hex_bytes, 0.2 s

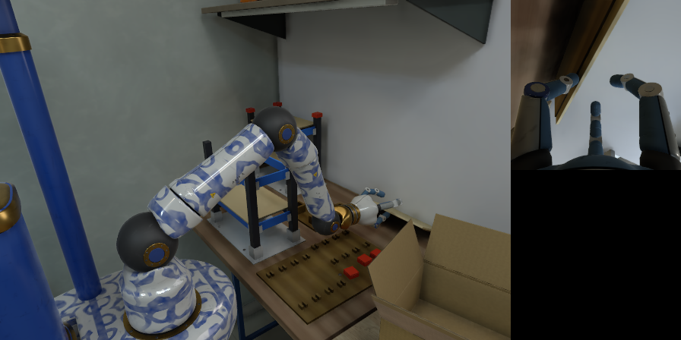R 360 547 952, 84 14 53, 11 -99 7, 53, tips 0 -37 148, 28 16 146, -29 16 146. Base. Camera 649, -3 40 92, 100 7 0

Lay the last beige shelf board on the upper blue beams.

7F57D48428CB80280CA1A8008127FA800800800800800800800800800
